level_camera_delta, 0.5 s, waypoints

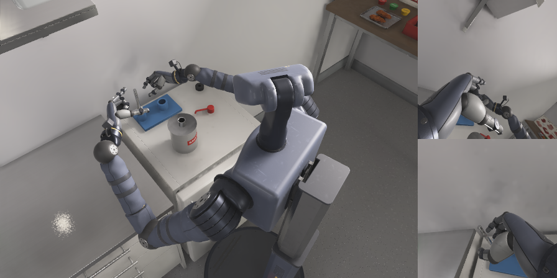R -299 1001 1057, -72 51 -47, -54 0 84, 26, tips 15 18 124, 15 75 125, 6 43 74, -10 40 65, -21 39 59. L -279 799 795, 67 14 73, 70 20 -68, 72, tips 15 12 123, 16 -105 124, 6 -44 74, -10 -40 67, -21 -39 59. Base. Camera 1220, -2 79 61, 100 3 0

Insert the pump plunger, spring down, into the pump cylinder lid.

R474503534500501500502t500499500i500502500m500500501r500500501l501500500 L500500500500500500501t500500500i500500500m500500500r500500500l500500500 B500500500
